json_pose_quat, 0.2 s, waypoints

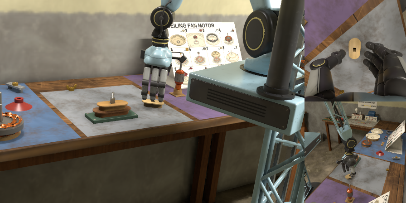R 508 -47 59, 0 2 -100, -56 83 1, 55, tips 0 -41 176, 30 38 178, 0 38 178, -30 38 179. Camera -452 1152 540, 59 -74 -32, -75 -65 10
{"arm": {"position": [0.508, -0.047, 0.059], "rotation": [0.004, -0.293, 0.956, 0.009], "gripper": 0.055, "thumb": [0.000, -0.041, 0.176], "index": [0.030, 0.038, 0.178], "middle": [0.000, 0.038, 0.178], "ring": [-0.030, 0.038, 0.179]}}

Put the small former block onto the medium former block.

{"arm": {"position": [0.508, -0.047, 0.029], "rotation": [0.002, -0.292, 0.956, 0.010], "gripper": 0.039, "thumb": [0.000, -0.033, 0.176], "index": [0.030, 0.028, 0.178], "middle": [0.000, 0.028, 0.178], "ring": [-0.030, 0.028, 0.179]}}
